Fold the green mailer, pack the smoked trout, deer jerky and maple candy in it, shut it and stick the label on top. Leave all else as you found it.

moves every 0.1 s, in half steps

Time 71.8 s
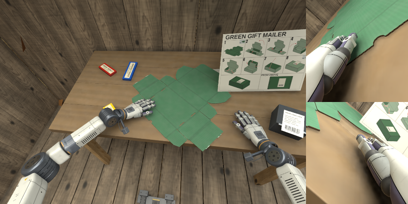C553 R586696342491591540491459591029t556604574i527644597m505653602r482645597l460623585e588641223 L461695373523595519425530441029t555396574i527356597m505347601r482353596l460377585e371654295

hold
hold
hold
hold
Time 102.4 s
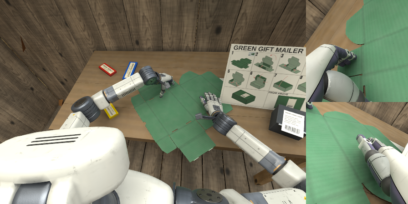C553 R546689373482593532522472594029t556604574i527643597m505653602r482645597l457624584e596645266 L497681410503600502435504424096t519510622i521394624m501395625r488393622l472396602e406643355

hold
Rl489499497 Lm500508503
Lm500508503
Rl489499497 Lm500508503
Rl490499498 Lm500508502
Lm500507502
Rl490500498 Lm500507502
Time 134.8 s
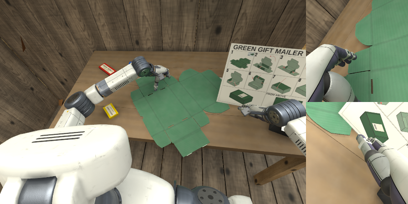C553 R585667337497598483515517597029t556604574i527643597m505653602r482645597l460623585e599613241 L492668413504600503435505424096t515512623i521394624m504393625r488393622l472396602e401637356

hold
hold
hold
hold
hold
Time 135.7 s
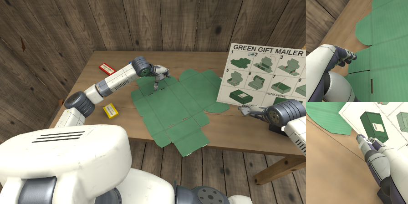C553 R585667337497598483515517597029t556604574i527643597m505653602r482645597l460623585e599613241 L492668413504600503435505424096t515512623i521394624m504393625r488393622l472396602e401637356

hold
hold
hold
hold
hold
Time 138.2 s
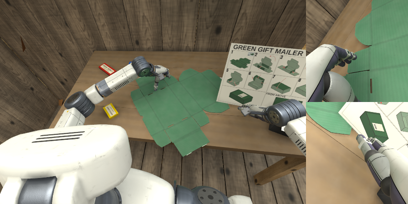C553 R585667337497598483515517597029t556604574i527643597m505653602r482645597l460623585e599613241 L492668413504600503435505424096t515512623i521394624m504393625r488393622l472396602e401637356

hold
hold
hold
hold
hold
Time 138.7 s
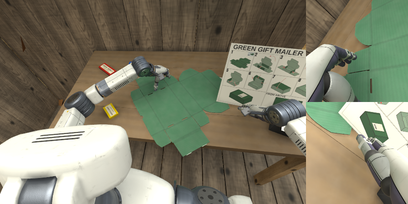C553 R585667337497598483515517597029t556604574i527643597m505653602r482645597l460623585e599613241 L492668413504600503435505424096t515512623i521394624m504393625r488393622l472396602e401637356

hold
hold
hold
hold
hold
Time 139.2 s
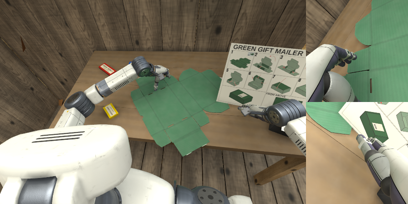C553 R585667337497598483515517597029t556604574i527643597m505653602r482645597l460623585e599613241 L492668413504600503435505424096t515512623i521394624m504393625r488393622l472396602e401637356

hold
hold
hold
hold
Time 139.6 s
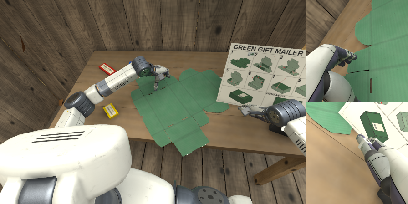C553 R585667337497598483515517597029t556604574i527643597m505653602r482645597l460623585e599613241 L492668413504600503435505424096t515512623i521394624m504393625r488393622l472396602e401637356

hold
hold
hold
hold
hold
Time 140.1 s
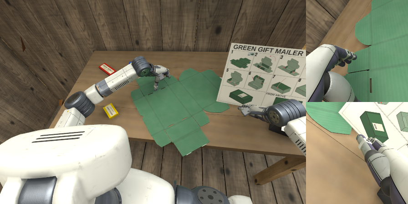C553 R585667337497598483515517597029t556604574i527643597m505653602r482645597l460623585e599613241 L492668413504600503435505424096t515512623i521394624m504393625r488393622l472396602e401637356

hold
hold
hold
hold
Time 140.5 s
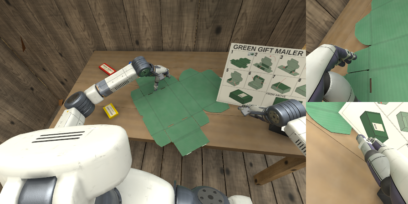C553 R585667337497598483515517597029t556604574i527643597m505653602r482645597l460623585e599613241 L492668413504600503435505424096t515512623i521394624m504393625r488393622l472396602e401637356

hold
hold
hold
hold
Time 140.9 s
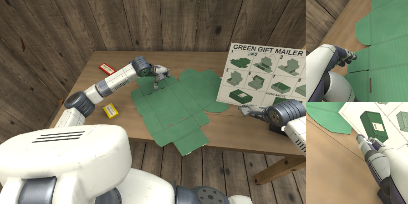C553 R585667337497598483515517597029t556604574i527643597m505653602r482645597l460623585e599613241 L492668413504600503435505424096t515512623i521394624m504393625r488393622l472396602e401637356

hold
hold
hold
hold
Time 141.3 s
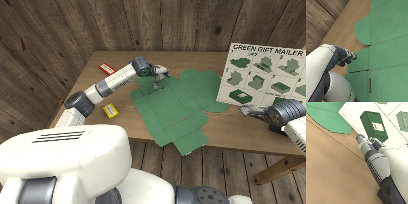C553 R585667337497598483515517597029t556604574i527643597m505653602r482645597l460623585e599613241 L492668413504600503435505424096t515512623i521394624m504393625r488393622l472396602e401637356

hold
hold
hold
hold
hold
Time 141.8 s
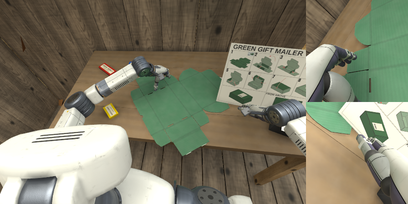C553 R585667337497598483515517597029t556604574i527643597m505653602r482645597l460623585e599613241 L492668413504600503435505424096t515512623i521394624m504393625r488393622l472396602e401637356

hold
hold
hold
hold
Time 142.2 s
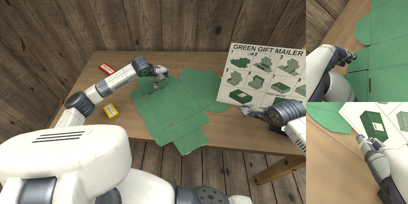C553 R585667337497598483515517597029t556604574i527643597m505653602r482645597l460623585e599613241 L492668413504600503435505424096t515512623i521394624m504393625r488393622l472396602e401637356

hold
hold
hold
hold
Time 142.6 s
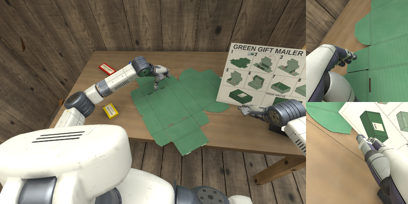C553 R585667337497598483515517597029t556604574i527643597m505653602r482645597l460623585e599613241 L492668413504600503435505424096t515512623i521394624m504393625r488393622l472396602e401637356

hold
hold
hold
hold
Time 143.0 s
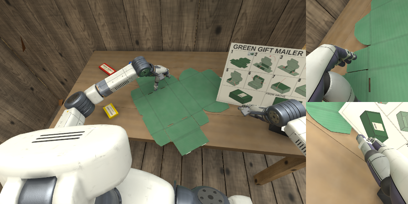C553 R585667337497598483515517597029t556604574i527643597m505653602r482645597l460623585e599613241 L492668413504600503435505424096t515512623i521394624m504393625r488393622l472396602e401637356

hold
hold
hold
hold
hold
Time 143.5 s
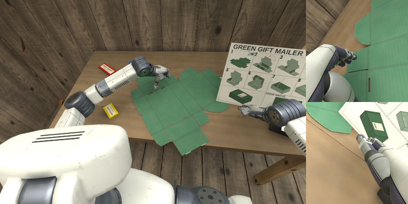C553 R585667337497598483515517597029t556604574i527643597m505653602r482645597l460623585e599613241 L492668413504600503435505424096t515512623i521394624m504393625r488393622l472396602e401637356

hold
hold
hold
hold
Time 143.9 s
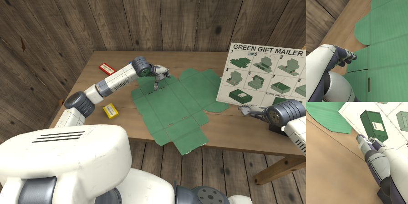C553 R585667337497598483515517597029t556604574i527643597m505653602r482645597l460623585e599613241 L492668413504600503435505424096t515512623i521394624m504393625r488393622l472396602e401637356

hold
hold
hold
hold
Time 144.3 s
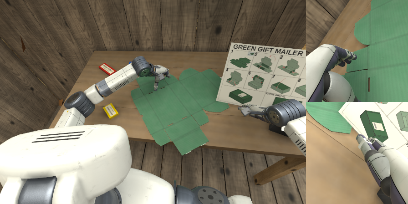C553 R585667337497598483515517597029t556604574i527643597m505653602r482645597l460623585e599613241 L492668413504600503435505424096t515512623i521394624m504393625r488393622l472396602e401637356

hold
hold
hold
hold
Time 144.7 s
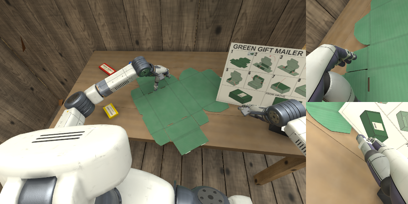C553 R585667337497598483515517597029t556604574i527643597m505653602r482645597l460623585e599613241 L492668413504600503435505424096t515512623i521394624m504393625r488393622l472396602e401637356

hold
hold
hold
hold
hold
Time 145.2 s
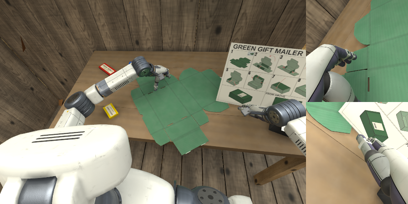C553 R585667337497598483515517597029t556604574i527643597m505653602r482645597l460623585e599613241 L492668413504600503435505424096t515512623i521394624m504393625r488393622l472396602e401637356

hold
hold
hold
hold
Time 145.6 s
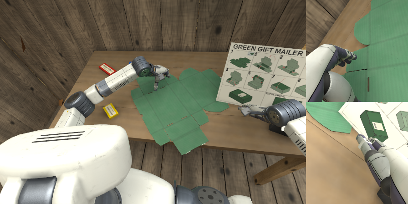C553 R585667337497598483515517597029t556604574i527643597m505653602r482645597l460623585e599613241 L492668413504600503435505424096t515512623i521394624m504393625r488393622l472396602e401637356

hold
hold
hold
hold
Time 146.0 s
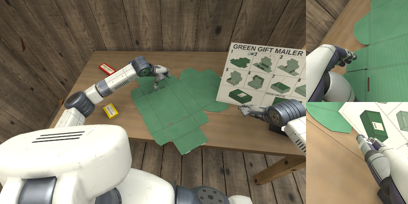C553 R585667337497598483515517597029t556604574i527643597m505653602r482645597l460623585e599613241 L492668413504600503435505424096t515512623i521394624m504393625r488393622l472396602e401637356

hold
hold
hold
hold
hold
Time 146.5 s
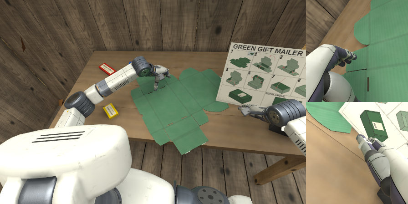C553 R585667337497598483515517597029t556604574i527643597m505653602r482645597l460623585e599613241 L492668413504600503435505424096t515512623i521394624m504393625r488393622l472396602e401637356

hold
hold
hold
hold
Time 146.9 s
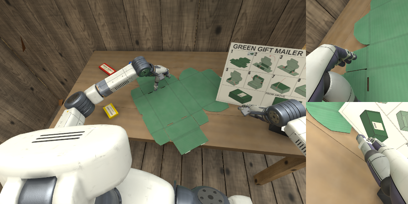C553 R585667337497598483515517597029t556604574i527643597m505653602r482645597l460623585e599613241 L492668413504600503435505424096t515512623i521394624m504393625r488393622l472396602e401637356

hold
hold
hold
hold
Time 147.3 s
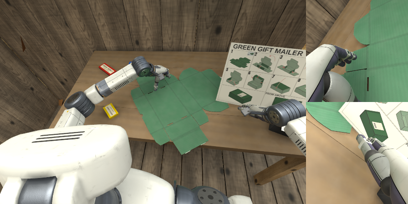C553 R585667337497598483515517597029t556604574i527643597m505653602r482645597l460623585e599613241 L492668413504600503435505424096t515512623i521394624m504393625r488393622l472396602e401637356

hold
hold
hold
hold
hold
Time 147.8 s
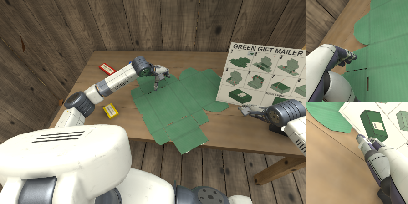C553 R585667337497598483515517597029t556604574i527643597m505653602r482645597l460623585e599613241 L492668413504600503435505424096t515512623i521394624m504393625r488393622l472396602e401637356

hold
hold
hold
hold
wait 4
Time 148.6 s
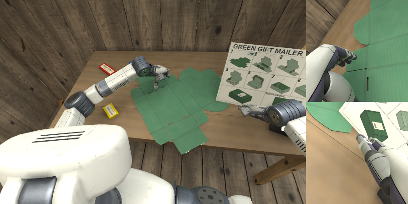C553 R585667337497598483515517597029t556604574i527643597m505653602r482645597l460623585e599613241 L492668413504600503435505424096t515512623i521394624m504393625r488393622l472396602e401637356

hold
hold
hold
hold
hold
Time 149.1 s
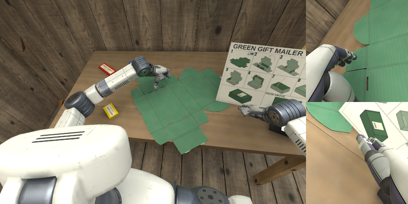C553 R585667337497598483515517597029t556604574i527643597m505653602r482645597l460623585e599613241 L492668413504600503435505424096t515512623i521394624m504393625r488393622l472396602e401637356

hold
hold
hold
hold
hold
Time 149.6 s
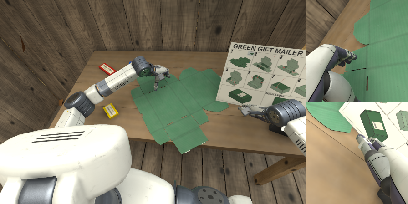C553 R585667337497598483515517597029t556604574i527643597m505653602r482645597l460623585e599613241 L492668413504600503435505424096t515512623i521394624m504393625r488393622l472396602e401637356

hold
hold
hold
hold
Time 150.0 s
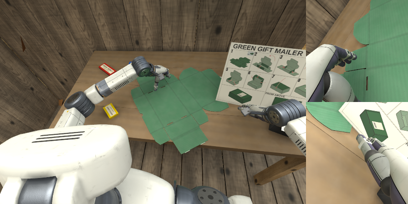C553 R585667337497598483515517597029t556604574i527643597m505653602r482645597l460623585e599613241 L492668413504600503435505424096t515512623i521394624m504393625r488393622l472396602e401637356

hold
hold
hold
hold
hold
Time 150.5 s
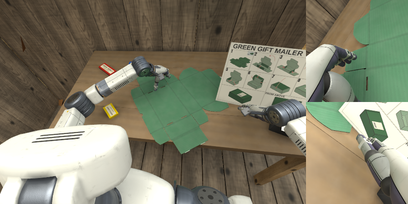C553 R585667337497598483515517597029t556604574i527643597m505653602r482645597l460623585e599613241 L492668413504600503435505424096t515512623i521394624m504393625r488393622l472396602e401637356

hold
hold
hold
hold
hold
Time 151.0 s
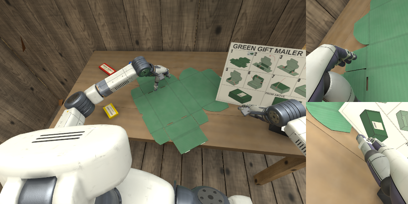C553 R585667337497598483515517597029t556604574i527643597m505653602r482645597l460623585e599613241 L492668413504600503435505424096t515512623i521394624m504393625r488393622l472396602e401637356

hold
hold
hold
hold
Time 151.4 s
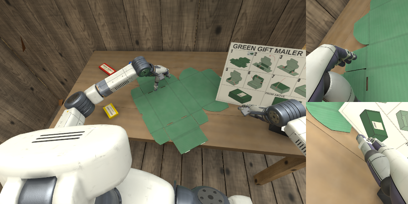C553 R585667337497598483515517597029t556604574i527643597m505653602r482645597l460623585e599613241 L492668413504600503435505424096t515512623i521394624m504393625r488393622l472396602e401637356

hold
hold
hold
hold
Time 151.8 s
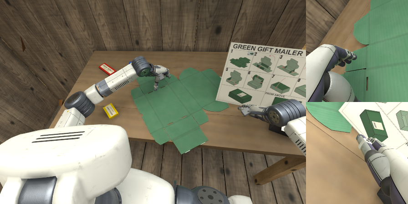C553 R585667337497598483515517597029t556604574i527643597m505653602r482645597l460623585e599613241 L492668413504600503435505424096t515512623i521394624m504393625r488393622l472396602e401637356

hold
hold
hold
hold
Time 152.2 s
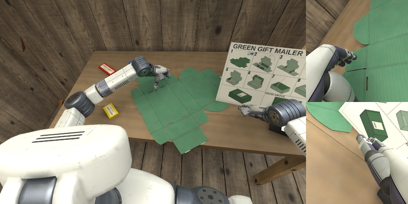C553 R585667337497598483515517597029t556604574i527643597m505653602r482645597l460623585e599613241 L492668413504600503435505424096t515512623i521394624m504393625r488393622l472396602e401637356

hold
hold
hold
Lt509493502i501495498m500498500
Lt542468499i502485493m500490498r499495498l499499499
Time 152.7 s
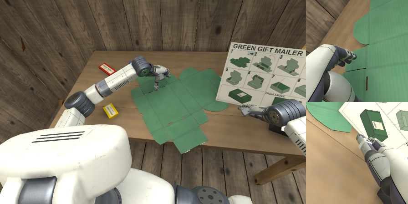C553 R585667337497598483515517597029t556604574i527643597m505653602r482645597l460623585e599613241 L492668413504600503435505424096t522508624i521392623m504392625r488393622l472396602e401637356

Lt559438483i504470481m500478494r498484494l497494496
Lt544416463i504471479m501466486r497476488l493490493
Lt500415453i504477479m501469483r496470479l491485487
Lt479444467i502489489l493490490
